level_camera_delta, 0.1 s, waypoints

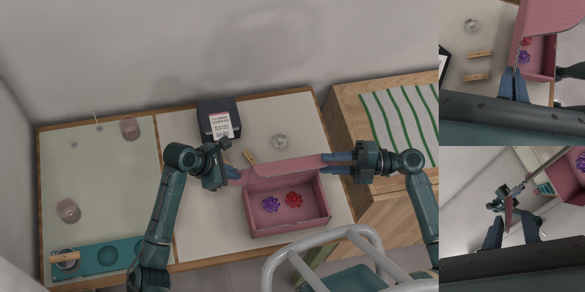R 296 1137 543, -100 9 1, 8 91 -40, 31. L 68 1189 534, 66 74 13, 18 0 -98, 2. Base. Camera 1353, 2 89 46, 100 -2 0

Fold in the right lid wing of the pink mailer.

R517484509474500495500 L500500500500500500498 B500500500
